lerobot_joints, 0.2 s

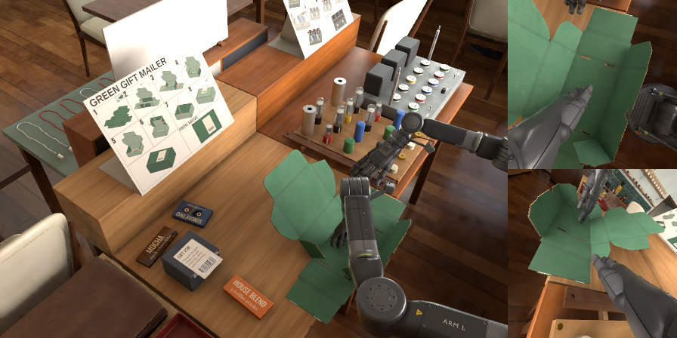R joints 66 43 -54 59 100 -72 -66, 591 -295 796, 1 5 -100, 36 93 5, 30, tips 56 104 74, 26 143 97, 4 153 102, -18 145 97, -39 123 86. L joints 85 14 -79 71 85 -98 24, 476 46 852, -63 31 -72, -58 43 69, 29, tips 55 -104 74, 27 -143 97, 4 -153 102, -17 -142 102, -39 -123 85. Torso joints 230. Base. Camera 307 773 1858, 43 -56 -70, -79 -61 0
{"right_j1.pos": 65.8, "right_j2.pos": 43.1, "right_j3.pos": -53.9, "right_j4.pos": 59.0, "right_j5.pos": 100.3, "right_j6.pos": -72.1, "right_j7.pos": -65.7, "right_grip.pos": 31, "right_thumb_x.pos": 55.7, "right_thumb_y.pos": 103.5, "right_thumb_z.pos": 74.4, "right_index_x.pos": 26.4, "right_index_y.pos": 143.2, "right_index_z.pos": 97.2, "right_middle_x.pos": 4.0, "right_middle_y.pos": 153.3, "right_middle_z.pos": 101.9, "right_ring_x.pos": -17.8, "right_ring_y.pos": 144.7, "right_ring_z.pos": 97.2, "right_little_x.pos": -39.5, "right_little_y.pos": 122.8, "right_little_z.pos": 85.7, "left_j1.pos": 84.6, "left_j2.pos": 13.9, "left_j3.pos": -79.2, "left_j4.pos": 70.5, "left_j5.pos": 84.9, "left_j6.pos": -98.0, "left_j7.pos": 24.0, "left_grip.pos": 31, "left_thumb_x.pos": 55.5, "left_thumb_y.pos": -103.8, "left_thumb_z.pos": 74.2, "left_index_x.pos": 26.9, "left_index_y.pos": -143.1, "left_index_z.pos": 97.2, "left_middle_x.pos": 4.3, "left_middle_y.pos": -153.4, "left_middle_z.pos": 101.9, "left_ring_x.pos": -17.2, "left_ring_y.pos": -141.7, "left_ring_z.pos": 101.6, "left_little_x.pos": -39.4, "left_little_y.pos": -122.6, "left_little_z.pos": 85.3, "t1.pos": 230.2, "forward.pos": 0.0, "left.pos": 0.0, "turn_left.pos": 0.0}

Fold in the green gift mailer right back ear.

{"right_j1.pos": 69.3, "right_j2.pos": 33.1, "right_j3.pos": -53.3, "right_j4.pos": 39.4, "right_j5.pos": 100.9, "right_j6.pos": -74.6, "right_j7.pos": -78.7, "right_grip.pos": 31, "right_thumb_x.pos": 55.7, "right_thumb_y.pos": 103.5, "right_thumb_z.pos": 74.4, "right_index_x.pos": 26.3, "right_index_y.pos": 143.2, "right_index_z.pos": 97.2, "right_middle_x.pos": 4.1, "right_middle_y.pos": 153.4, "right_middle_z.pos": 101.8, "right_ring_x.pos": -17.9, "right_ring_y.pos": 144.8, "right_ring_z.pos": 97.1, "right_little_x.pos": -39.0, "right_little_y.pos": 122.0, "right_little_z.pos": 85.7, "left_j1.pos": 83.0, "left_j2.pos": 14.4, "left_j3.pos": -80.0, "left_j4.pos": 70.8, "left_j5.pos": 84.6, "left_j6.pos": -97.6, "left_j7.pos": 23.7, "left_grip.pos": 31, "left_thumb_x.pos": 55.6, "left_thumb_y.pos": -103.7, "left_thumb_z.pos": 74.2, "left_index_x.pos": 26.9, "left_index_y.pos": -143.9, "left_index_z.pos": 96.3, "left_middle_x.pos": 4.4, "left_middle_y.pos": -153.6, "left_middle_z.pos": 101.4, "left_ring_x.pos": -17.5, "left_ring_y.pos": -144.8, "left_ring_z.pos": 97.5, "left_little_x.pos": -39.4, "left_little_y.pos": -122.6, "left_little_z.pos": 85.3, "t1.pos": 229.5, "forward.pos": 0.1, "left.pos": 0.0, "turn_left.pos": 0.0}
